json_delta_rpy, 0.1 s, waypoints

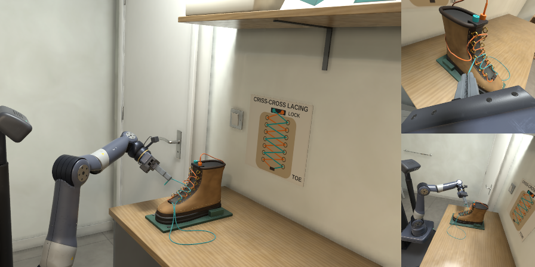R 528 89 141, 50 -69 -53, -57 -72 40, 3. Base. Camera -205 -1167 642, 56 80 -21, 83 -56 6

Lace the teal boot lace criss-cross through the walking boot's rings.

{"arm": {"position": {"x": -15.2, "y": 1.1, "z": 32.4}, "rotation": {"roll": 4.2, "pitch": 19.0, "yaw": 26.7}, "grip": 0.01}, "base": {"forward": 0.1, "left": 0.0, "turn_left": 0.0}}
